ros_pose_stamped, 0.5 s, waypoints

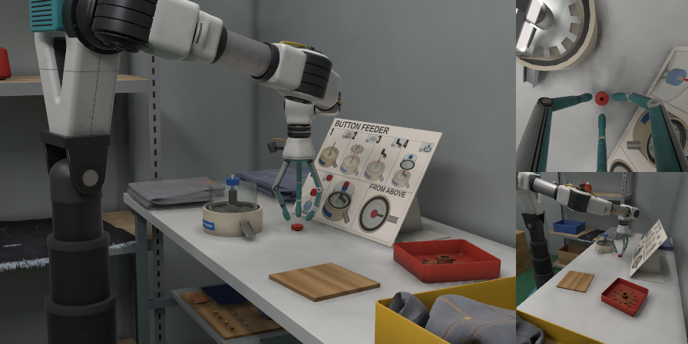R 614 37 41, 0 0 -100, 98 -21 0, 44, tips 0 -29 200, 25 14 200, -25 14 200. Base. Camera -540 -1318 467, 59 79 -17, 80 -60 0
pose: {position: {x: 0.6138, y: 0.0369, z: 0.0408}, orientation: {x: -0.777, y: -0.630, z: 0.003, w: 0.001}}
gripper: {position: 0.0445}
thumb: {thumb_x: 0.0000, thumb_y: -0.0287, thumb_z: 0.1996}
index: {index_x: 0.0249, index_y: 0.0145, index_z: 0.1995}
middle: {middle_x: -0.0246, middle_y: 0.0143, middle_z: 0.1998}
base: {forward: 0.0000, left: 0.0000, turn_left: 0.000}

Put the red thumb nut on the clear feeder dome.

pose: {position: {x: 0.6144, y: 0.0371, z: 0.0133}, orientation: {x: -0.777, y: -0.630, z: 0.002, w: 0.001}}
gripper: {position: 0.0306}
thumb: {thumb_x: 0.0000, thumb_y: -0.0209, thumb_z: 0.1996}
index: {index_x: 0.0181, index_y: 0.0109, index_z: 0.1995}
middle: {middle_x: -0.0172, middle_y: 0.0098, middle_z: 0.1998}
base: {forward: -0.0001, left: 0.0000, turn_left: 0.000}
